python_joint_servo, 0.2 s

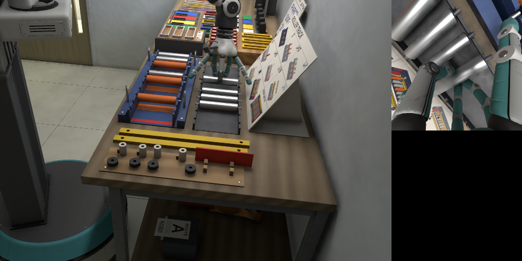R joints 8 56 79 -15 49 -66, 664 -137 851, -8 -19 -98, 36 91 -21, 23, tips 0 -20 146, 105 -34 136, 9 17 145, -9 17 145, -104 -34 136. Torso joints 728. Base. Camera 221 -1242 1425, 26 78 -56, 96 -27 6
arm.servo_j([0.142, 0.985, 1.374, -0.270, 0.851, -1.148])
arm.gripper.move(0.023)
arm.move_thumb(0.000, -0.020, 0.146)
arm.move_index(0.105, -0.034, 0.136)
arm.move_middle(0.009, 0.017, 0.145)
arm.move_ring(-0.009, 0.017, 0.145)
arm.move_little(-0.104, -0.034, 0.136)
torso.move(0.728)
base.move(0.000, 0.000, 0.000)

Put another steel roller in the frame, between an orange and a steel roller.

arm.servo_j([0.138, 0.883, 1.449, -0.245, 0.869, -1.164])
arm.gripper.move(0.008)
arm.move_thumb(0.000, 0.001, 0.134)
arm.move_index(0.100, -0.032, 0.140)
arm.move_middle(0.004, 0.003, 0.137)
arm.move_ring(-0.003, 0.001, 0.137)
arm.move_little(-0.098, -0.032, 0.140)
